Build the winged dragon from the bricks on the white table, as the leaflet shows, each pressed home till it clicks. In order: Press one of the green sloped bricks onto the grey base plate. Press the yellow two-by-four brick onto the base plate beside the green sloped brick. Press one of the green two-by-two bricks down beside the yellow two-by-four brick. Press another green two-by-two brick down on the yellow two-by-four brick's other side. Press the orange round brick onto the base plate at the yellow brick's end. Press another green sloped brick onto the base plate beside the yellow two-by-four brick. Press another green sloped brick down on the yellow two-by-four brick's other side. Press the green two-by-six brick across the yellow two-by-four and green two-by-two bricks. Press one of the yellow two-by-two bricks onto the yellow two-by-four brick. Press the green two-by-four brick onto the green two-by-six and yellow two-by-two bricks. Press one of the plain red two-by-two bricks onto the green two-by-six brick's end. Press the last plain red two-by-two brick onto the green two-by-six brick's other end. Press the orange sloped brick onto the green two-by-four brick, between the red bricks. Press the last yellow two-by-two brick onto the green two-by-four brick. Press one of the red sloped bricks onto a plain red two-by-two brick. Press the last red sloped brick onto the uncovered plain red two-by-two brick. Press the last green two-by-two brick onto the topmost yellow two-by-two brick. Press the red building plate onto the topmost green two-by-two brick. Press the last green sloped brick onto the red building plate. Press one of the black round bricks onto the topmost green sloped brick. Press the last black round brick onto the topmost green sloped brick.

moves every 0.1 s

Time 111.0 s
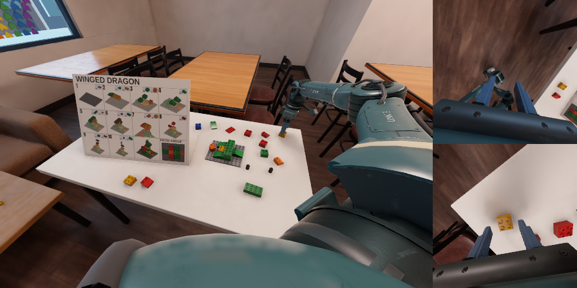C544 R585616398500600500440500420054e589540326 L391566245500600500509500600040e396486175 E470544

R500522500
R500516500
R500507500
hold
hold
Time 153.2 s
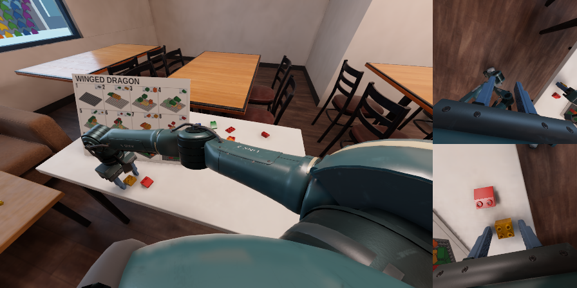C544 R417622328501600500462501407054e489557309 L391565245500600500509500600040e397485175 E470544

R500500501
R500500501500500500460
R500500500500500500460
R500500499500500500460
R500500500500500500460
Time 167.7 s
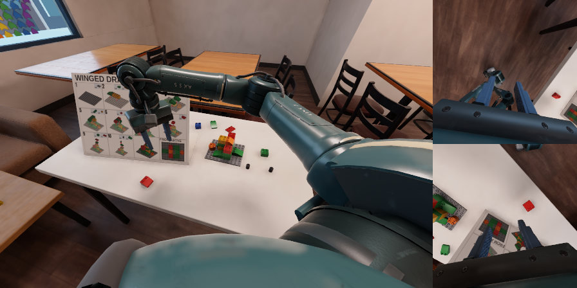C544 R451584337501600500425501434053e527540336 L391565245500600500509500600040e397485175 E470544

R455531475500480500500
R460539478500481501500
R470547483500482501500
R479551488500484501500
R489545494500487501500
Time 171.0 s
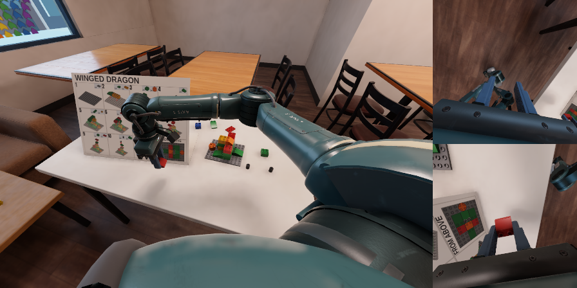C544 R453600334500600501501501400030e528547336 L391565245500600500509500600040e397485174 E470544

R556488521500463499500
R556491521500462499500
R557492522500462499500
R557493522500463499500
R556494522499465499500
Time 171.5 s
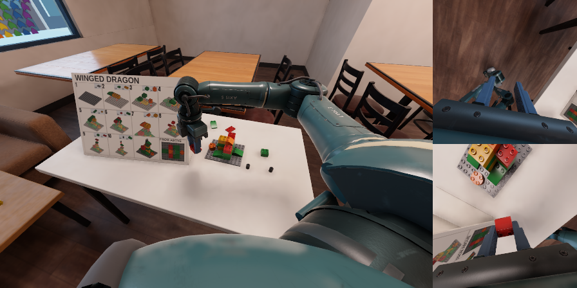C544 R483595346500600501565501424030e558543337 L391565245500600500509500600040e397485174 E470544

R556496522499466499500
R555501521500468499500
R551506519500472500500
R534509513500481500500
R517511507500490499500
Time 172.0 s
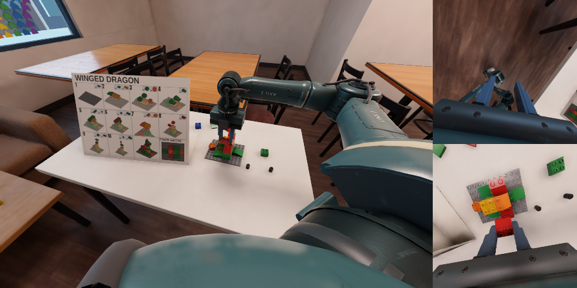C544 R509595356500600500594500465030e580542330 L391565245500600500509500600040e397485174 E470544

R506508502500495499500
hold
R500500500
hold
R500501500
R500506500
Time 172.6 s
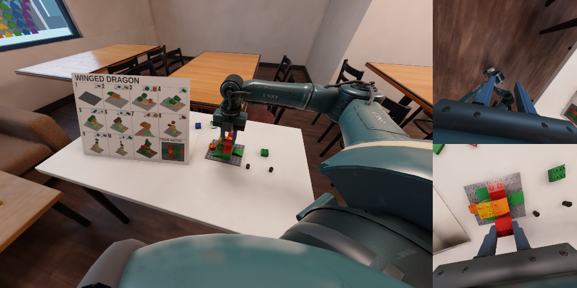C544 R511598357501600500596499471030e581543330 L391565245500600500509500600040e397485174 E470544

R500512501
R500513501
R500511501
R500508501
R500505501
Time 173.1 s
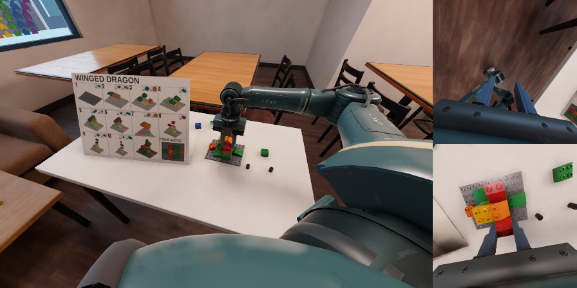C544 R511604357501600500596499471030e581545330 L391565245500600500509500600040e397485175 E470544

R500503500
R500504500
R500507500
R500511500
R500511500e499501500
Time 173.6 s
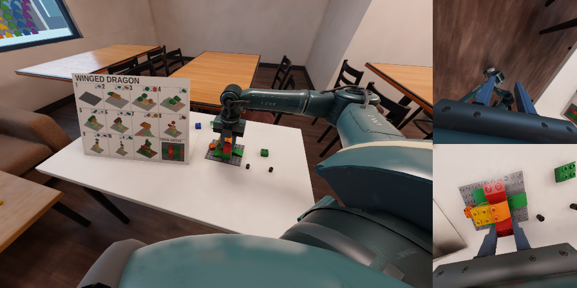C543 R511605358501600501596500471030e581545330 L391565245500600500509500600040e397485175 E470544

Re500499500
hold
hold
R500504500500500500500
R500501500500500500510
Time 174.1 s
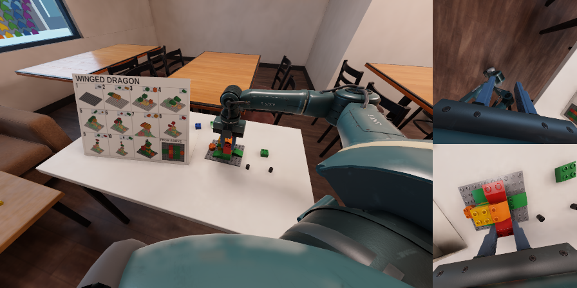C543 R511606358500600500596500471030e581545330 L391565245500600500509500600040e397485175 E470544

R500500500500500500503
R500499500500500500506
R500498500
R500496500
R500490500
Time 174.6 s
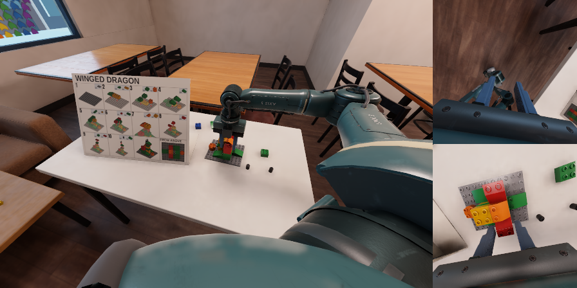C544 R511605357501600500596500471040e581545330 L391565245500600500509500600040e397485175 E470544

R502482500500500500514
R513476502500499500500
R526475504500498500500
R542485507500498500500
R555497508500497500500
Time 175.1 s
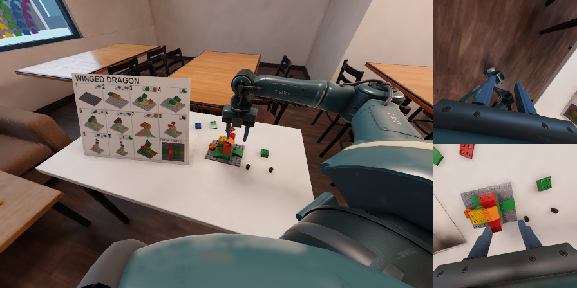C544 R522595359500600501596500473054e589541325 L391565245500600500509500600040e397485175 E470544

R560508509500496500500
R558516509500496500500
R551527508499497499500
R542536506499497499500
R526536504
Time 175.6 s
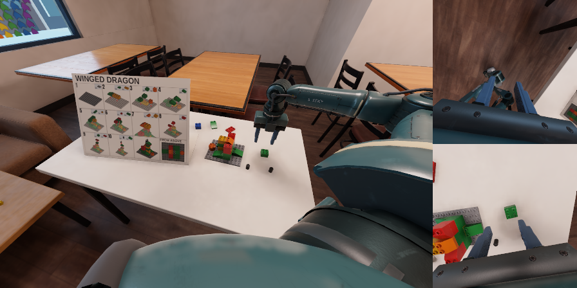C544 R551606363500600499598499480054e604540312 L391565245500600500509500600040e397485175 E470544

R512529502501498500500
R503517500
hold
hold
hold
hold
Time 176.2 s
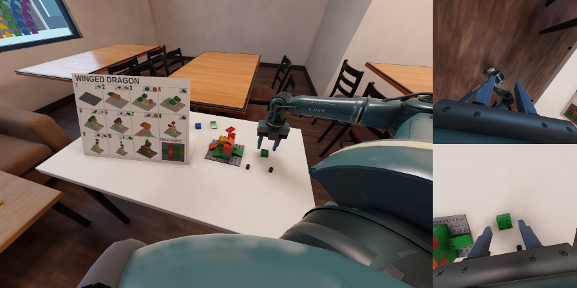C544 R554614364500600500598500482054e605541311 L391565245500600500509500600040e397485175 E470544

R500512500
R499522500
R500520500
R500512500
hold
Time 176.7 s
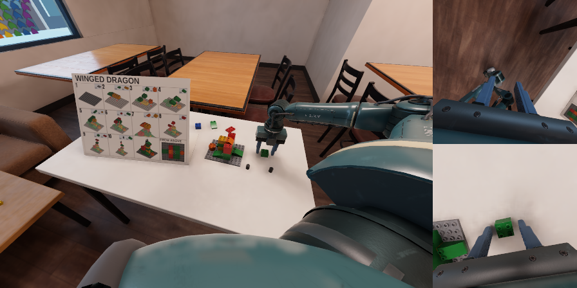C544 R554621364500600500598500482054e604543313 L391565245500600500509500600040e397485175 E470544

hold
hold
R500500500500500500460
R500500501500500500460
R500500501500500500460
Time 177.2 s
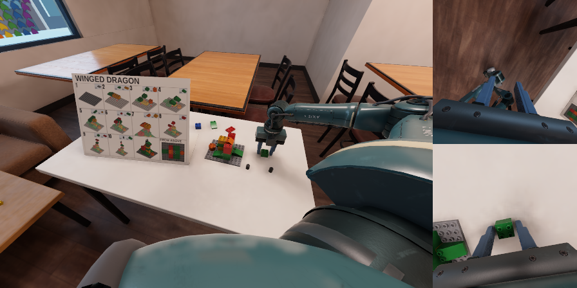C544 R554622364501600500598500482039e604543313 L391565245500600500509500600040e397485175 E470544

R500500500500500500460
R500500500500500500466
hold
hold
hold
R500492500
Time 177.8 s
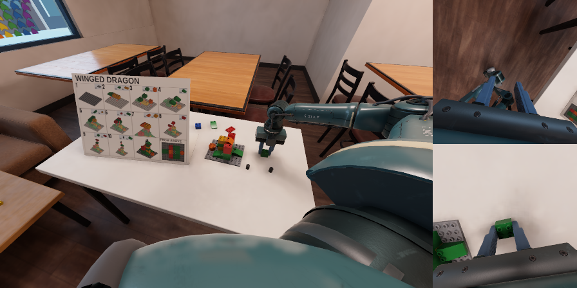C544 R554622364501600500598499482030e604543313 L391565245500600500509500600040e397485175 E470544

R500481500
R497466500500501500500
R491456501
R478454502500502500500e492493510
R464459503500503500500e483494519
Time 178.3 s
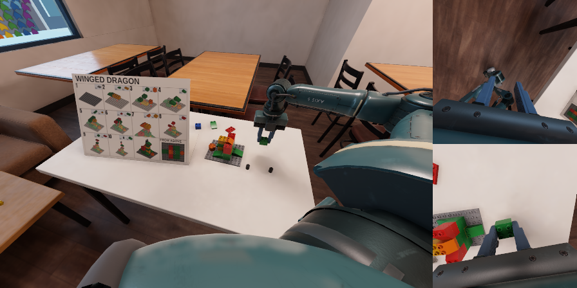C544 R547601365500600501598500479030e604540313 L391565245500600500509500600040e397486175 E470544

R454469505499504499500
R447479505499503500500
R443486505500503500500
R443491505500503500500
R446499505500503500500
